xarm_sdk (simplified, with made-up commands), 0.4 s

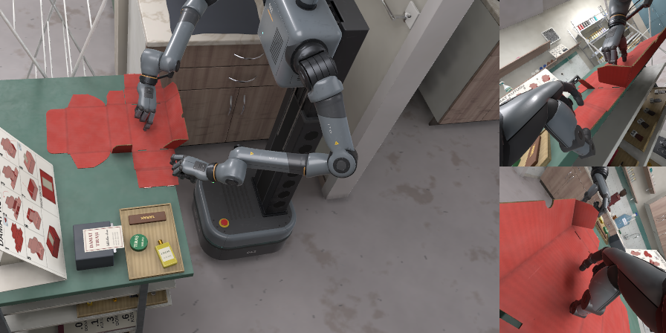R 533 -26 21, 32 5 -95, 1 100 5, 42, tips 14 8 124, 27 89 125, 6 44 74, -13 40 65. L 442 238 34, 39 -24 -89, -78 43 -46, 29, tips 17 -15 108, 27 -76 109, 6 -44 75, -13 -40 67. Base. Camera 783 1263 1580, -31 -52 -79, -95 25 20
right.set_servo_cartesian([532.7, -26.1, 20.5, 176.8, 18.7, 178.3])
right.set_gripper_position(369)
right.move_thumb(13.6, 8.1, 124.0)
right.move_index(27.4, 88.6, 125.4)
right.move_middle(5.6, 43.8, 73.5)
right.move_ring(-13.1, 40.2, 65.4)
left.set_servo_cartesian([442.0, 238.2, 33.8, -152.8, -0.9, -119.3])
left.set_gripper_position(254)
left.move_thumb(17.1, -15.0, 107.8)
left.move_index(26.7, -76.5, 108.8)
left.move_middle(5.6, -43.9, 75.1)
left.move_ring(-13.1, -40.3, 66.8)
base.move(0.0, 0.0, 0.0)

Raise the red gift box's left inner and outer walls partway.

right.set_servo_cartesian([532.0, -30.6, 5.3, 177.5, 18.0, 178.5])
right.set_gripper_position(437)
right.move_thumb(17.0, 2.1, 123.9)
right.move_index(27.4, 91.7, 125.3)
right.move_middle(5.6, 44.0, 72.8)
right.move_ring(-13.1, 40.2, 65.5)
left.set_servo_cartesian([442.9, 240.3, 30.7, -152.6, -0.7, -119.5])
left.set_gripper_position(257)
left.move_thumb(17.2, -14.5, 107.7)
left.move_index(26.4, -76.6, 108.9)
left.move_middle(5.6, -43.9, 75.3)
left.move_ring(-13.1, -40.3, 67.1)
